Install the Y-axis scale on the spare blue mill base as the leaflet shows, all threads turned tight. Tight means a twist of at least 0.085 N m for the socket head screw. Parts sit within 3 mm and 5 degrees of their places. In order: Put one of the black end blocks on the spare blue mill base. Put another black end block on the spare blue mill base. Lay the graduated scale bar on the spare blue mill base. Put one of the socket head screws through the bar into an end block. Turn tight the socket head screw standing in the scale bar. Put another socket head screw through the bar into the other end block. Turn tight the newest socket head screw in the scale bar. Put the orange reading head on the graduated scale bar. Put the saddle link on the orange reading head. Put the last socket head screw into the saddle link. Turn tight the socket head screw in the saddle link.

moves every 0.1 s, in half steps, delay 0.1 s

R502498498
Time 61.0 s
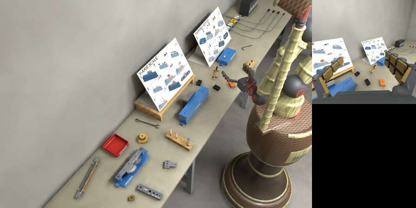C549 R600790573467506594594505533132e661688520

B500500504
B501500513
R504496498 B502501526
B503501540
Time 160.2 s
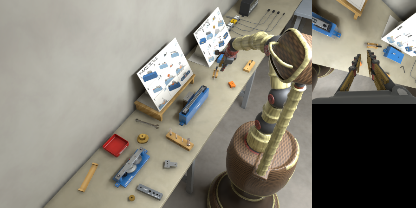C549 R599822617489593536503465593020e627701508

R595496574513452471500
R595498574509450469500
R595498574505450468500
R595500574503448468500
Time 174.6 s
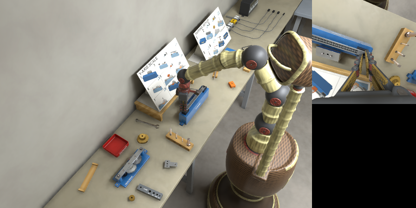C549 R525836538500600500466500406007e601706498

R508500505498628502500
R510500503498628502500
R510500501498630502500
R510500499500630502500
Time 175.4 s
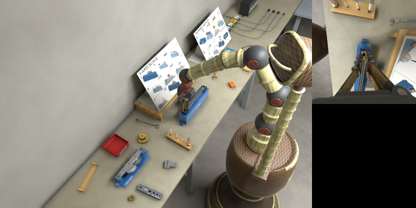C549 R527837538500600500415500553007e602706497

R507498493498630502500
R505498492498630502500
R505498492498620500518
R503496494498578500500
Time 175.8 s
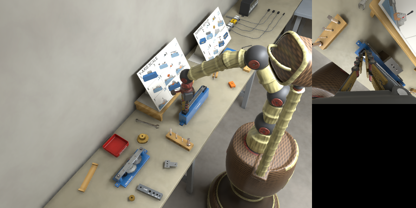C549 R528837537500600501499499600007e603706497

R504494498500534500500
R504494498
hold
hold
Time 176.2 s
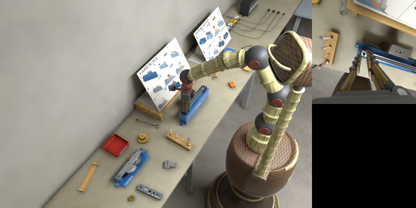C549 R528836536500600501524499597025e604705496

hold
hold
hold
R502496504500450500500
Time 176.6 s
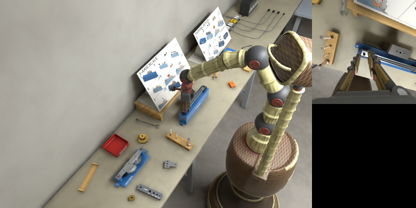C549 R528836537500600501524499597026e603705496

R501496508500402500500
R501496510500376500500
R501496508500376498500
R499496506502374498500
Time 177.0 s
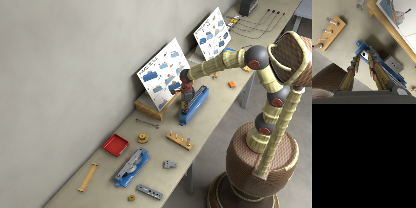C549 R528836538500600500471500596025e603706497

R498496504502374500500
R498498504500374500500
R498498504500374498500
R496498502500374498500
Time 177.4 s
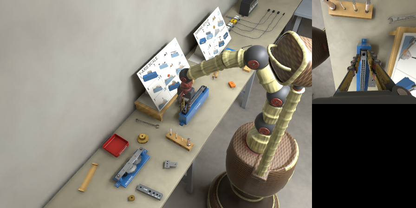C549 R527836539500600500404500530025e602706498

R496498500502374498500
R496496498502374500500
R498496498500374500500
R498496496500374498500
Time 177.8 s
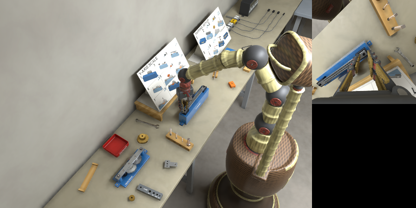C549 R525836538500600501416500446026e601706498

R498498496500374498500
R499498494502374500500
R501496494502374500500
R505496494502374500500
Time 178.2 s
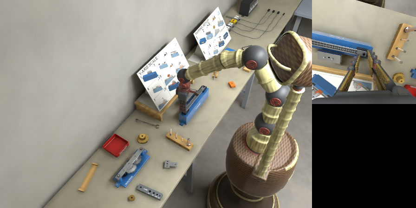C549 R524836538500600500477500403025e601706497

R505496494500374498500
R507498495500374498500
R506498497500374498500
R508498497502374500500
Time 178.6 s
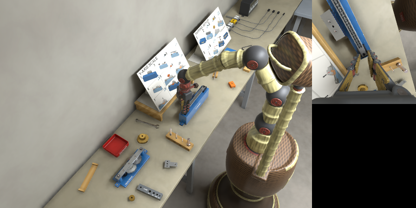C549 R525836536500600500560500420026e601706497

R510498497502376500474
R510500497500374500500
R508500501500382498500
R506500503500422500500
